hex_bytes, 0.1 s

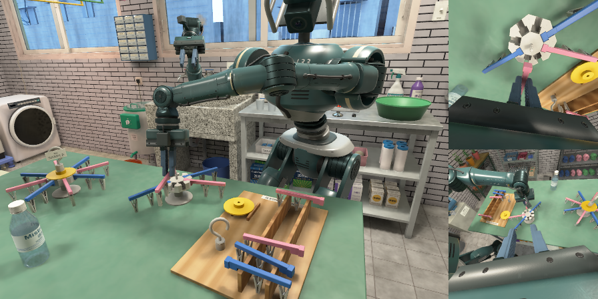R -133 71 1023, -4 61 -79, -100 0 5, 30. L -171 341 700, -4 96 -27, 99 0 -15, 9. Base. Camera 462, -1 37 93, 100 4 0

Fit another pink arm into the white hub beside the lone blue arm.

800800800800800800B938147FD83D800800800FFF800800800
